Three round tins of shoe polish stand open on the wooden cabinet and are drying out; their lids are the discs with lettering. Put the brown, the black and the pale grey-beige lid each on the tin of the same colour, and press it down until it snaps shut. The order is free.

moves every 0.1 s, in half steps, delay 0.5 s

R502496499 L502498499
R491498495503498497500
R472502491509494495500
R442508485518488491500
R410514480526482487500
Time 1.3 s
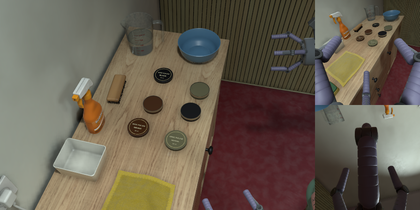C552 R576682437402513515490530405102e638587424 L523681318469514594590472534102e561590236

R386520474533476484500
R374522471536474481500
R370526469539474479500
R368526467539474479500 L503496497
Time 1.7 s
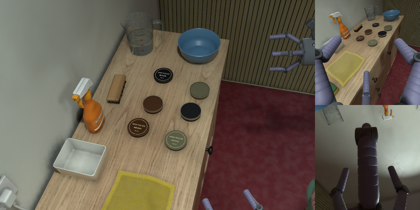C552 R574682437402514513492533406102e637586424 L523681318469514594590472534102e561590236

R370530466539472479500
R370532466539472479500
R371536465539472479500
R371536465539474479500
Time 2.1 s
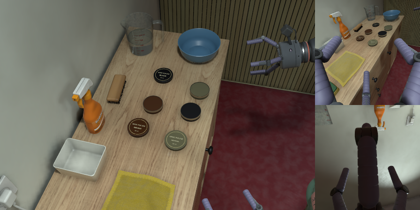C552 R556686433402521504507548413102e628586424 L523681318469514594590472534102e561590236

R371540465539474479500
R373542464539474479500
R375546462539472479500
R376550464539472479500
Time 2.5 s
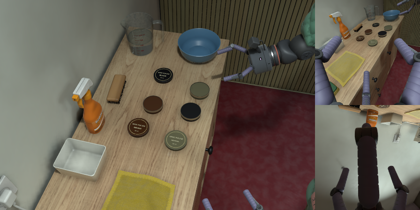C552 R535691428406533495526564427102e616587422 L523681318469514594590472534102e561590236

R377552466539474479500
R379556464539474479500
R380558463539474479500
R380562463539472479500
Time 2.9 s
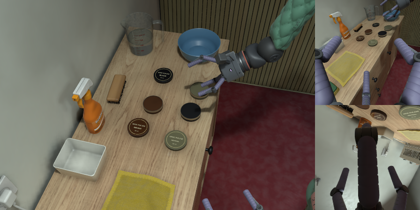C552 R514698423411545490543573447102e604590420 L523681318469514594590472534102e561590236

R383564463541472480500
R384568465541474480500
R401562469535478482500
R422550476527482486500
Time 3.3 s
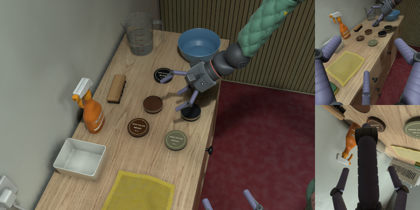C552 R495707418419557488558576471102e590596417 L523681318469514594590472534102e561590236

R449532485518488491500
hold
hold
R499500498503500500500
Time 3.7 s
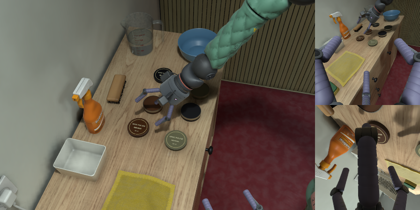C552 R476718412428568489569572496102e575605412 L523681318469514594590472534102e561590236

R500498500
hold
hold
hold
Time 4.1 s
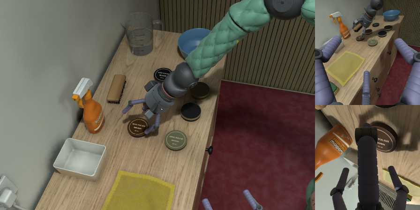C552 R467724410432573491573568508102e565612409 L523681318469514594590472534102e561590236

hold
R504496499
R506494498
R506492498
hold
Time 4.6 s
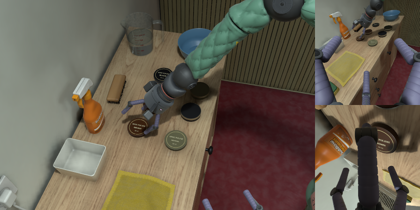C552 R467724410432573492573568508102e565613408 L523681318469514594590472534102e561590236

hold
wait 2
R486520496
R472542494
R467552494
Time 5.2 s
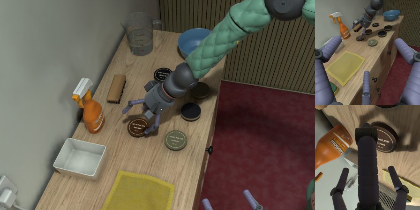C552 R467723410432573492573568508102e566612408 L523681318469514594590472534102e561590236

R471544495
R482526497
hold
R499502498
R503500497500498500463
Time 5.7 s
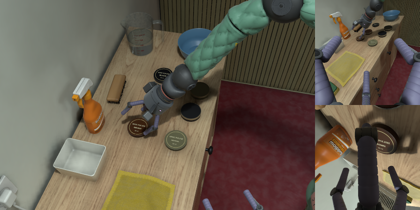C552 R466726409432573492573568508102e564615408 L524681318469514594590472534102e561590236

hold
hold
R502496499500500500500
hold
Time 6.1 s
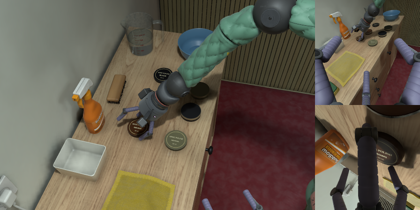C552 R462732409432573492573568508102e560621407 L523681318469514594590472534102e561590236

hold
hold
hold
hold
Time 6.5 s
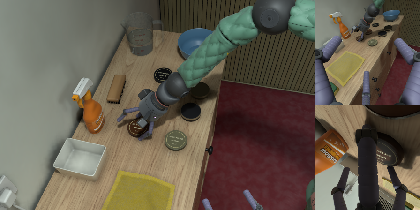C552 R462733409432573492573568509093e560621408 L523681318469514594590472534102e561590236

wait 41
R504494499
R504480499500502503500
R505462503501504507500
R508436514500510516500e533472494
R517420527499514524500
R526420548498520530500
R532434565500520531500
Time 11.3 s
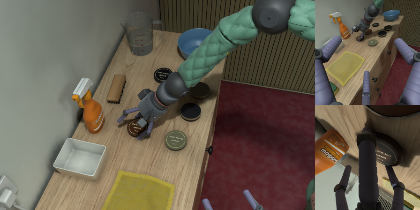C552 R462732409432573492573568509090e560621408 L523681318469514594590472534102e561590236

R530460566499518527500
R523484554499514521500
R515498534
hold
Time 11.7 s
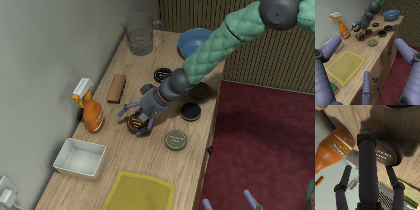C552 R462725411427569494568573506090e565617407 L523681318469514594590472534102e561590236

R505498506
hold
hold
hold
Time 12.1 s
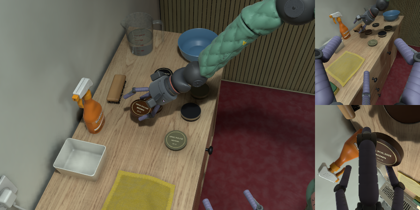C552 R467717420418557501557582499090e573616408 L524681318469514594590472534102e561590236

hold
hold
hold
R500496497
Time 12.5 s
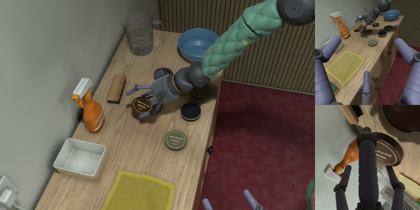C552 R468718422416555503555584498090e574617409 L523681318469514594590472534102e561590236

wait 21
R516500513
R531506529
R546514545
R556522553
R552526548
R540526540
R523524525
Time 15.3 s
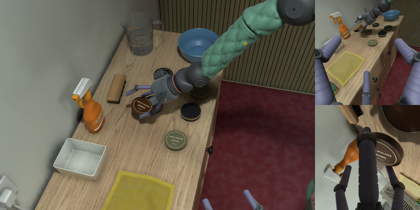C552 R468718423416555503555584498090e574617409 L523681318469514594590472534102e561590236

R507522512
R494514505
R484506500502500499500
R483506498500500487500
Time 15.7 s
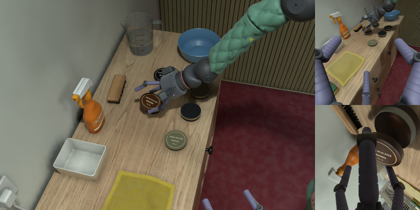C552 R475721430416555503554584498090e577618414 L523681318469514594590472534102e561590236

R485508497500500474500
R486514498498500463500
R490518498499500460512
R493512501500502469500
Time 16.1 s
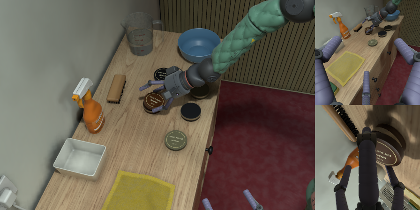C552 R477725433416555503555584498090e578621416 L523681318469514594590472534102e561590236

R498506501
hold
hold
hold
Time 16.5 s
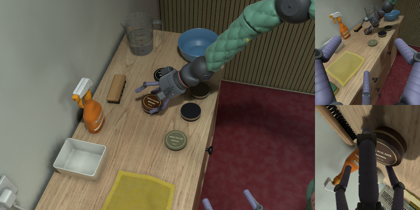C552 R474727433423563502563577497090e574620416 L523681318469514594590472534102e561590236

R506494498
R517484499
R529472497
R527472499
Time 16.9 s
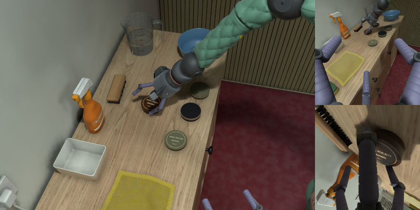C552 R473729433432573503573568497095e570618416 L523681318469514594590472534102e561590236

hold
hold
R505498496500498500460
R503496497500498500460
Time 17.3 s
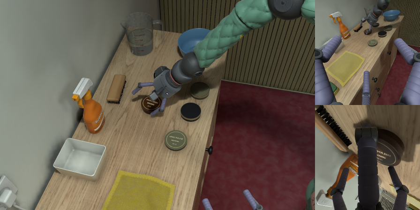C552 R474729433432573503573568497102e570617416 L523681318469514594590472534102e561590236

R503496497500500500460
hold
hold
R502496499500500500460
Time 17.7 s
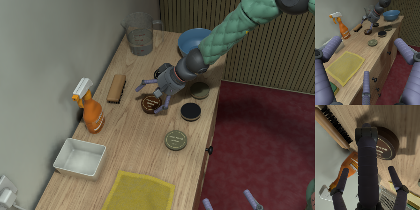C552 R477726433432573503573568497102e573614416 L524681318469514594590472534102e561590236

R502496499500500500460
R502496499500500500478
hold
hold
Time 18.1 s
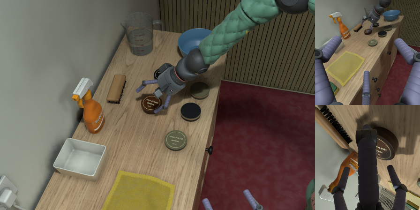C552 R477726433432573503573568497091e573614416 L523681318469514594590472534102e561590236

R503498497
R503506497
R503514497
R503524497
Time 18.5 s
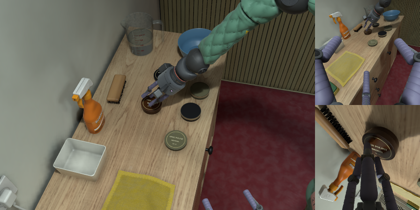C552 R477726433432573503573568497031e573614416 L523681318469514594590472534102e561590236

R505534496
R508540494
R508550494
R508552494
hold
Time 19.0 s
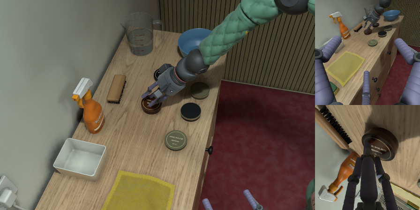C552 R477727433432573503573568497031e573615416 L523681318469514594590472534102e561590236

hold
hold
R508550494
hold
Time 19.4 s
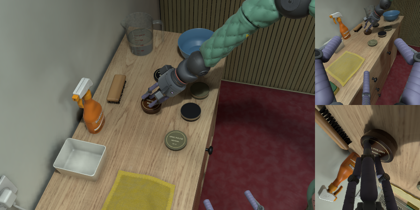C552 R477728433430572503572570497031e573617416 L524680317469513594590472534102e561590236

R508544494
R505520496
R503492500499500493540
R507472512501506494540
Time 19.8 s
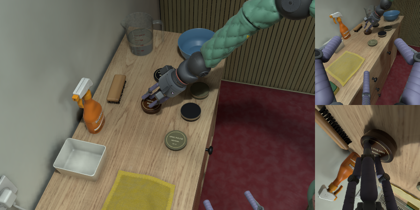C552 R477728433430571503571570497032e573618416 L524681317469513594590472534102e561591236

R515456531500512497540
R529446564502522499540
R540452591502530499540
R545472607500536497540
R546486617499538498535
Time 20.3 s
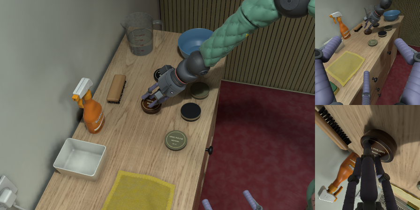C552 R477728433431573503573569497031e573617416 L523681318469514594590472534102e561591236

R544500621499538498500 L500498500
R541508621499538498500
R529514600500532497500
R519516575500524497500
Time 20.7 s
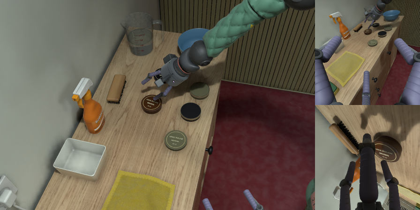C552 R481721444433573511572568488071e577612417 L524681318469514594590472534102e561590236

R510510544502516499500
hold
hold
hold
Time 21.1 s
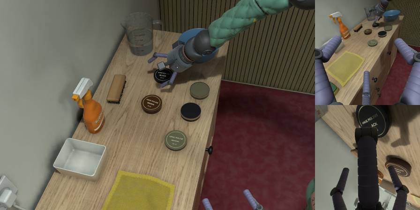C552 R488722463438574524569567473102e581614419 L523681318469514594590472534102e561590236

hold
hold
hold
R488518504
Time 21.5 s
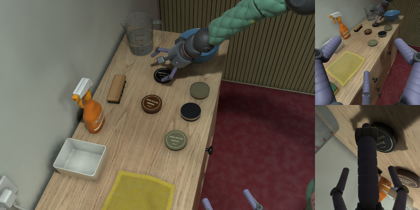C552 R489724470440575529567566467102e581618420 L523681318469514594590472534102e561590236

R478540510
R472550513
R476544512
R485524507
hold
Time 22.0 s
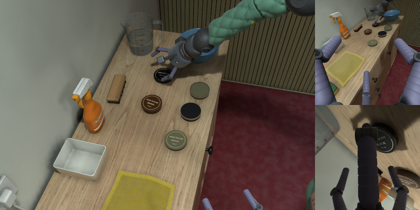C552 R489724470441575530567566467102e582619420 L523681318469514594590472534102e561590236

hold
R502496499500500500464
hold
hold
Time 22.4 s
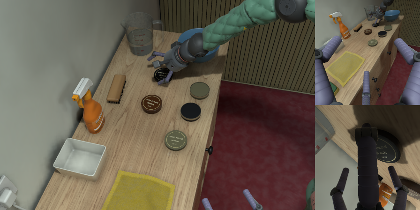C552 R485732473441575529567566467102e577625422 L523681318469514594590472534102e561590236

hold
hold
hold
hold
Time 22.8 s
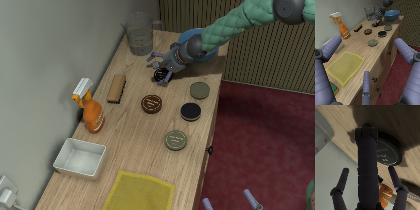C552 R485732473441575530567566467102e576627422 L523681318469514594590472534102e561590236

hold
hold
hold
hold
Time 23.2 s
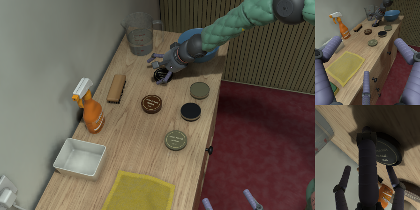C552 R485732473441575529567566467092e576627423 L523681318469514594590472534102e561590236

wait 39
R502494496
R507478492
R512456483500496503500
R531434459501484507500
R552424430503470513500
R573430405503460516500
R584442388502454519500e573418495
R591460380502452519500
R596474377501452520500
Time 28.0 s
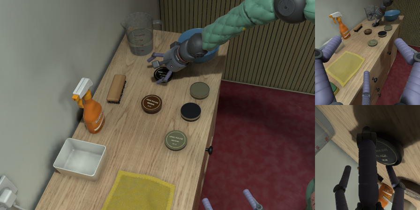C552 R485730472440575529567566467091e577625422 L523681318469514594590472534102e561590236

R597486375501452520500
R595494379501452520500
R581500396501460517500
R562504421501468514500
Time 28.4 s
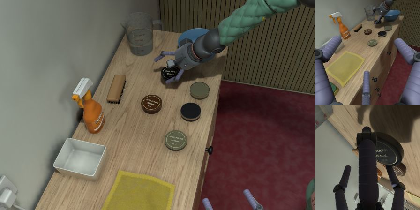C552 R494720461431569519567572480091e588612420 L524681318469514594590472534102e561590236

R538502451
R520500474
hold
R505498493500498500500
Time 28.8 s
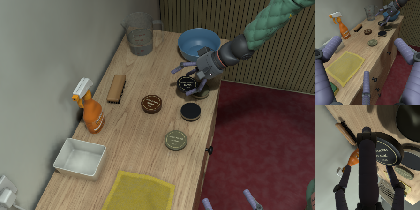C552 R509717442421561501561579498091e598605419 L523681318469514594590472534102e561590236

R503498497
hold
hold
hold
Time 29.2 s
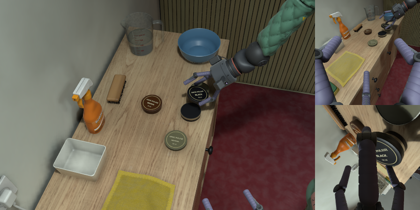C552 R516717432418557491556582506091e602605420 L523681318469514594590472534102e561590236

hold
hold
hold
hold
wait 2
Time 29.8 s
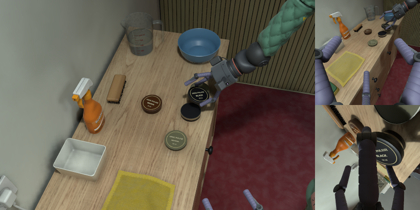C552 R517718432418557490556582507091e602605420 L523681318469514594590472534102e561590236

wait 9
R490506478
R480516459
R476528448
R477532452
R484530467
R486526480
R485516491
R482510494500500497500
R482508497502500486500
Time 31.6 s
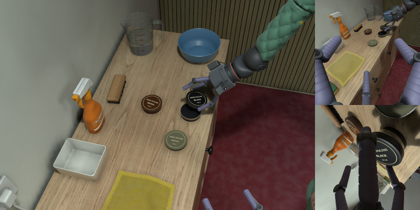C552 R514720427418557490556582507091e600607419 L523681318469514594590472534102e561590236

R485510497504500473500
R486516496504500463500
R490518498505500462510
R493512498505500471500
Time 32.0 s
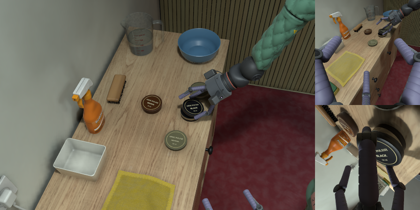C552 R511725423418557490556582507091e596611418 L523681318469514594590472534102e561590236

hold
R502500499
hold
hold
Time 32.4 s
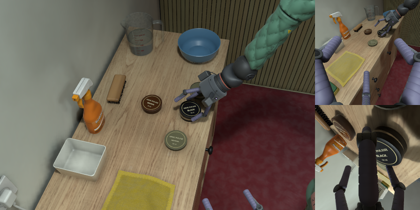C552 R508727423425565490565576508091e593610417 L523681318469514594590472534102e561590236

R504494499
R516484500
R528474503500500500460
R527474501500500500460
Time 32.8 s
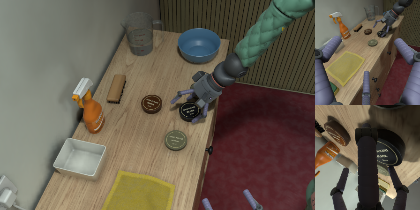C552 R507729423434575492574567509102e590608416 L523681318469514594590472534102e561590236

R518482501500500500460
hold
R503496500500500500460
R502496499500500500460
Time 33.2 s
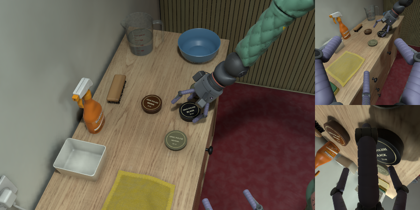C552 R508728423434575492574566509101e590607416 L523681318469514594590472534102e561590236

R502496499500500500471
hold
hold
hold
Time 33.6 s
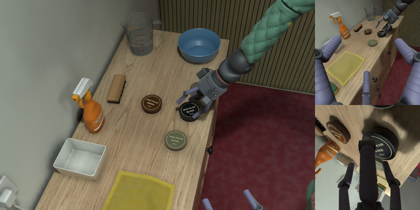C552 R511726423434575492574566509064e593604416 L523681318469514594590472534102e561590236

R502498499
R502506499
R502514499
R503524497
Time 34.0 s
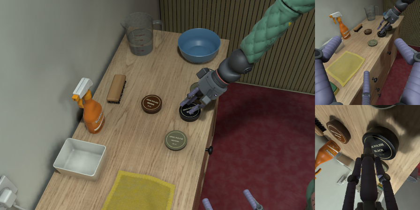C552 R511726423434575492574566509032e593604416 L523681318469514594590472534102e561590236

R505528496
R506536495
R508544494
hold
R508544494
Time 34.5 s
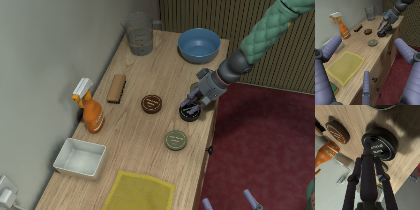C552 R511727423434575492574566509032e592605416 L523681318469514594590472534102e561590236

hold
hold
R505518496
R502492496499500493540
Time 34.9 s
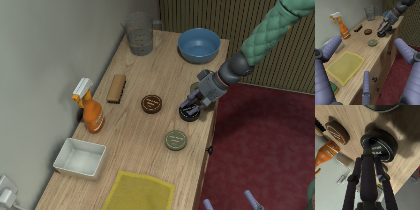C552 R511728423432573492573568510032e592607416 L524680317469513594590472534102e561590236

R498472481499500493540
R490454462501498494540 L503496500
R478448428502498496540e493458459
R468458400502498496540
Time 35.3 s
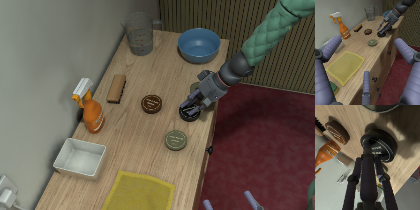C552 R511728423432573492572568509032e592607417 L524681317469513594590472534102e561591236

R457482380502498496533
R450500378502496496500
R457510399
R467514424500498497500
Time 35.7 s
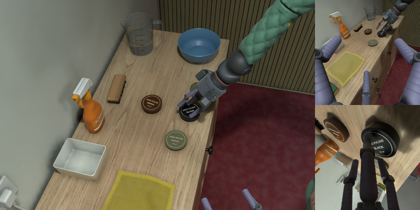C552 R510725420435575491575566509060e593604415 L523681318469514594590472534102e561590236

R480510457
R490504478
hold
hold
